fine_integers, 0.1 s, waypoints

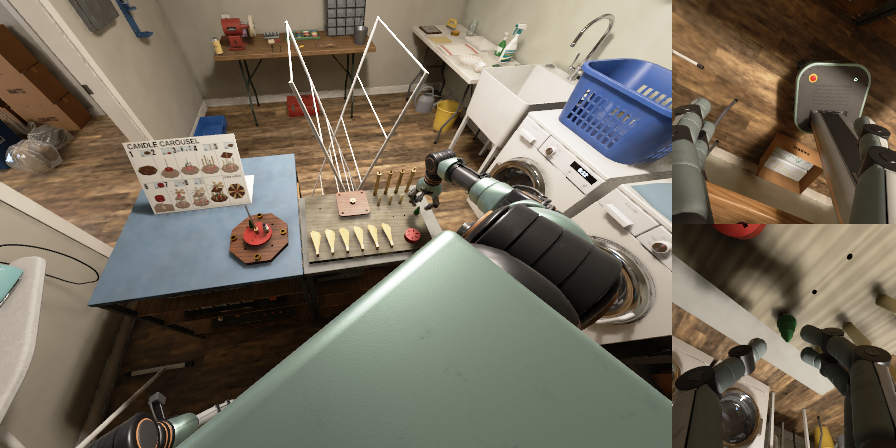R 364 -679 892, 3 -10 -99, 96 26 0, 31, tips 0 -25 146, 12 23 147, -12 23 147. L 225 255 924, 0 4 -100, -3 -100 -4, 126, tips 0 75 145, 12 -74 147, -12 -74 147. Base. Camera 108 -46 1597, 45 -35 -82, -61 -79 0
36352,-67897,89189,18541,24294,-1017,3076,0,-2480,14557,1151,2296,14665,-1152,2315,14671,22509,25537,92397,-30989,423,-66,12610,0,7515,14544,1152,-7408,14653,-1151,-7409,14653,0,0,0

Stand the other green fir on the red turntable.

36494,-67980,88595,18428,24378,-1002,3087,0,-2401,14552,1151,2264,14655,-1152,2324,14665,22509,25529,92399,-30992,421,-63,12610,0,7516,14543,1152,-7410,14652,-1152,-7410,14652,1,9,1
